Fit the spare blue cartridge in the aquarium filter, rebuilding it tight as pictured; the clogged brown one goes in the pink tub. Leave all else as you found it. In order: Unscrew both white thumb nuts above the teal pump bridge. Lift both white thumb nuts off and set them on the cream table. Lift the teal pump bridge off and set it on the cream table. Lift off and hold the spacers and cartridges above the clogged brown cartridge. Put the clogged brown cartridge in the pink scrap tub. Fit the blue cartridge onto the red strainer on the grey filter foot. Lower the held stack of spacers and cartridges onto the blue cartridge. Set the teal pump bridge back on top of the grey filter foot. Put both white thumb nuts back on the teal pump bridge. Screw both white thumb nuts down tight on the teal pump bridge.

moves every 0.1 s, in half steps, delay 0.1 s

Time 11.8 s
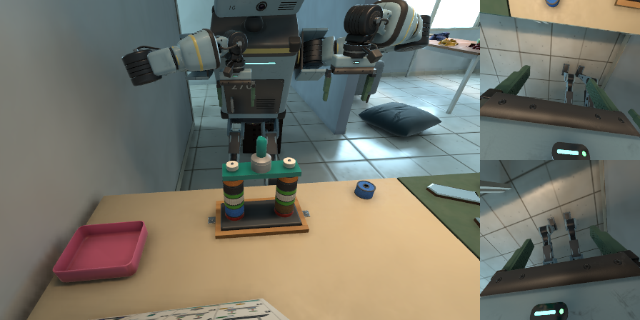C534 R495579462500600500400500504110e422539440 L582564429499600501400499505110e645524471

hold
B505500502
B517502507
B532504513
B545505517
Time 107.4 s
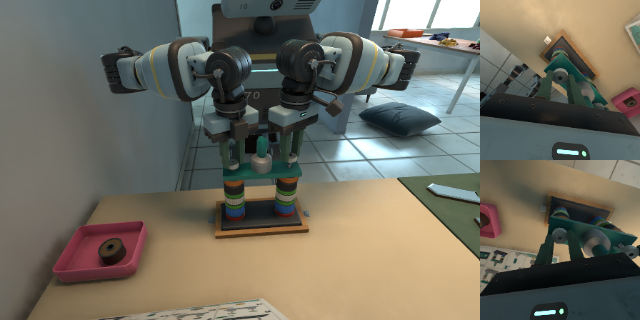C534 R495578363500600500587500550027e427533400 L528577366500600500419500441026e595536402

L500512500
hold
hold
hold
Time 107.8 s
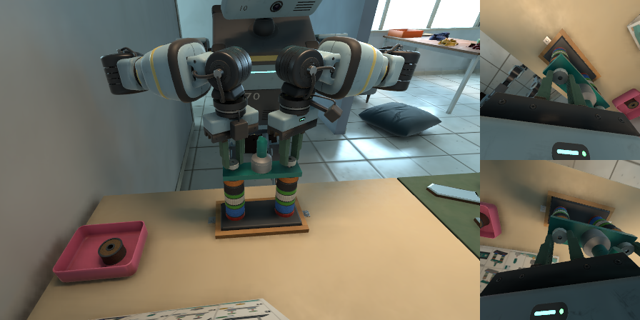C534 R495578363500600500587500550027e427534400 L528579366500600500419500441026e595536402

R500502500500546500500e499492502 L503500500501546498500
R500502500500592500500 L503500500501592498500
R502502501500612500500 L501500498501610498500
R502502501500612500500e500492500 L500500500501612496500
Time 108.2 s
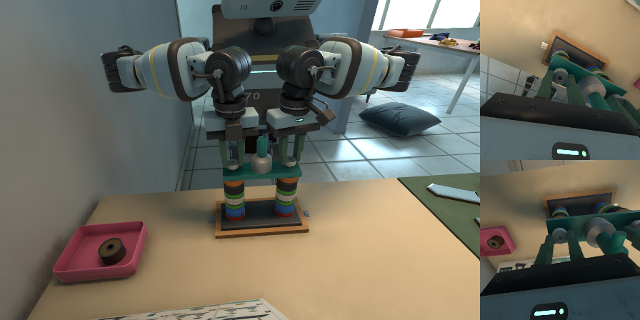C534 R495578363500600500600500499027e427533400 L529579366499600500400499490026e596537402

R502502501500612500500 L500500500501612496500
R504502501500612500500 L498500499501612496500
R504502501499614502500e502490501 L498500499501614496500e497500500
R504502501499612502500 L497500500501614496500
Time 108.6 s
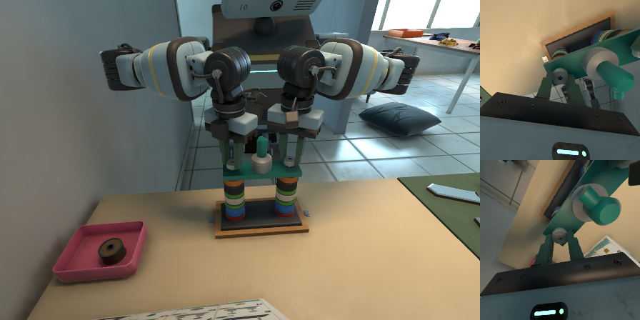C534 R495578363500600500566500425027e427531400 L529579366500600500426500567027e596538402

R504502501498612499500e502488501 L496502499500614497500
R506502499498614499500 L496502499500614497500
R506502499498614499500 L494502501500612497500e497496500
R506502499497612500500 L496502502500612497500
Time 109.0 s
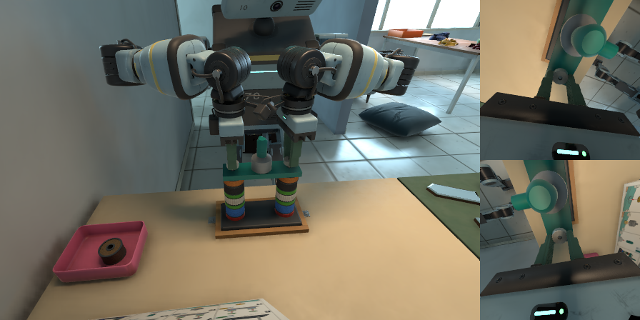C534 R495578363500600501499501400027e427529401 L529579365500600500490500599027e595539402

R504502498497612500500e504486501 L496502502501614498500
R505502497497612500500 L495502503501614498500
R505502497497612500500 L495502503503614497500
R504502495497614500500e503486503 L496502505503614497500e496500499
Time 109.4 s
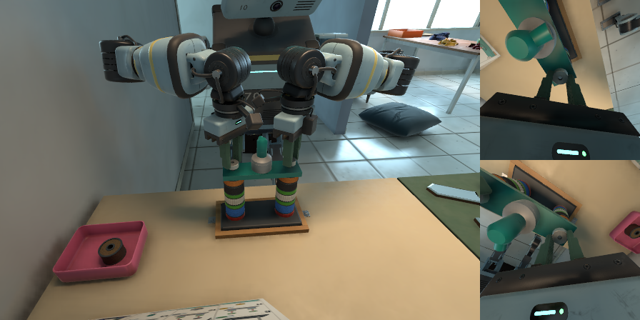C534 R495578364500600501419501442027e427527401 L529579365500600499574500567027e595539402

R504502495496614502500 L496502505503614497500
R503502497496614502500 L496502505503614497500
R501502496496614502500e503484503 L498502506504614495500
R501502496497598500512 L498502506504598495512
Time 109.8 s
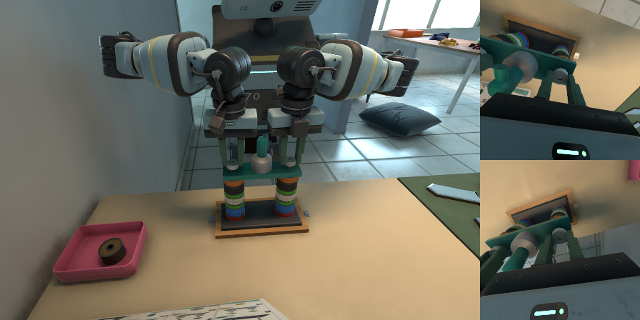C534 R495578364501600501402500522027e427524402 L529579365499600498599501490027e596539402

R501502496499520502500 L499502504503520497500
R500502497499436502500e501506498 L500500503501436498500e497494500
R498500499499396502500 L500500500502396501500
R500498500500388500500 L500500500500388503500
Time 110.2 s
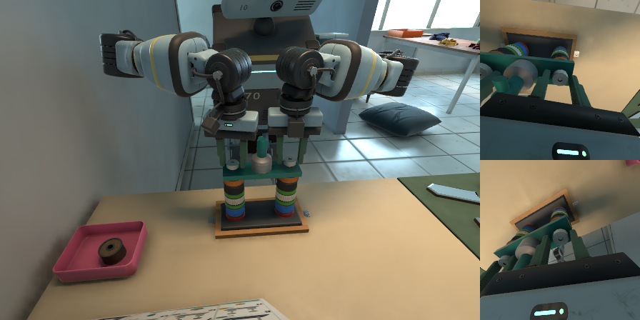C534 R495579363500600500400500508039e428524402 L529579366500600499600500503039e595539402

R500500500500388500500e498510499 L500500500499388502500e502498501
R498502499500388500500 L500500500499388502500
R500500500500386500500 L500500500499386502500e502492501
R500500500501386498500 L500500500499386502500
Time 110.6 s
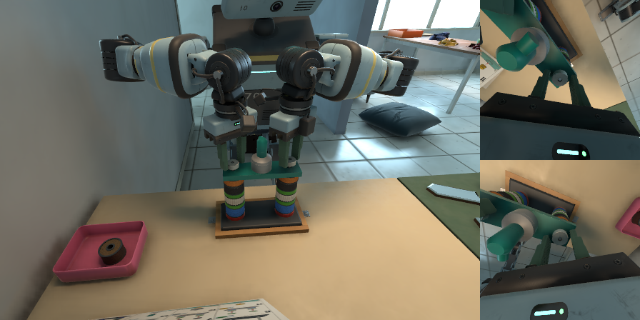C534 R495579363500600500435500424039e427528401 L528580366500600499556500583039e595538402

R499500502500388500500e498508499 L501500498499388502500
R499500502500388500500 L500500500500388503500
R500498500500388500500 L500500500499388502500e502498501
R500500500502388501500 L500500500499388502500
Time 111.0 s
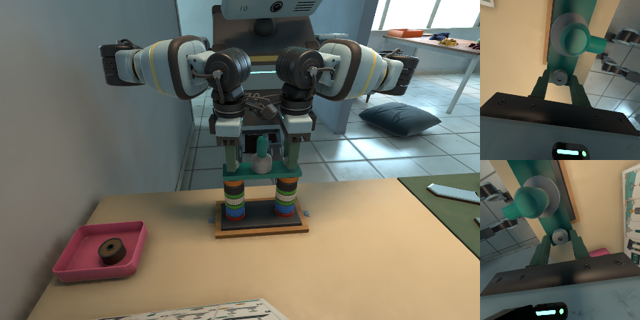C534 R495579364501600500513500401039e427530401 L529579366500600499476501597039e595538402

R500502500502388501500e501506498 L500500500499388502500e502496501
R500502500501388498500 L500500500500388503500
R500498500501388498500 L500500500500388503500e502492501
R500500500500386500500 L500502500499386502500
